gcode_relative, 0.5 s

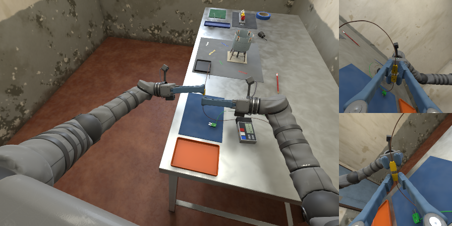R 615 61 903, -1 98 -21, 78 -12 -61, 14. L 644 90 937, 13 -97 21, -83 1 56, 14. Camera 93 27 1423, 61 22 -76, 34 -94 0

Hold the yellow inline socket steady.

T1 G91 G1 X2.5 Y0.8 Z2.2 A0.0 B0.0 C0.0 S0.1
T2 G91 G1 X0.0 Y0.0 Z0.0 A0.0 B0.0 C0.0 S0.1
